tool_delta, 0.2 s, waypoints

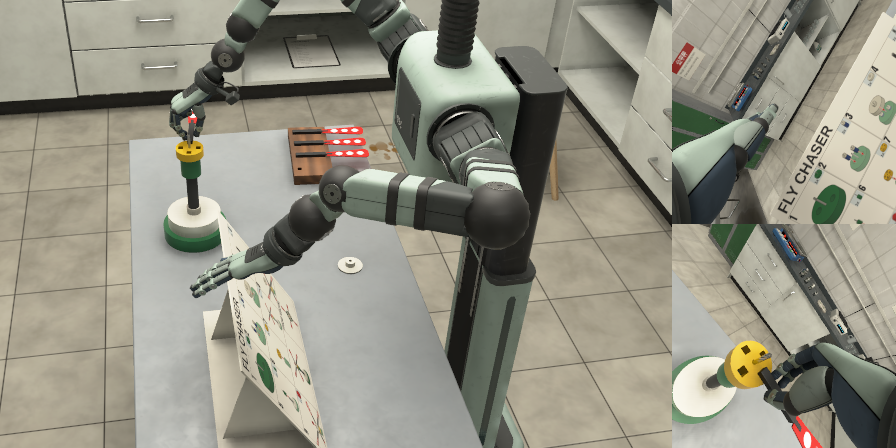R -282 1040 1651, 2 100 5, -98 3 -21, 12, tips 13 24 105, 20 50 106, 4 49 105, -8 36 47. L -100 972 1057, 0 100 -1, 100 0 -6, 25, tips 47 -87 62, 23 -120 82, 3 -129 85, -15 -122 82. Base. Camera 1292, 2 61 79, 100 -4 0

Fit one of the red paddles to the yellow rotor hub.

R500501500500500498520t500492500i500514498m500512500r500498507 L500500500500500500499t500500500i500500500m500500500r499501501 B500500500
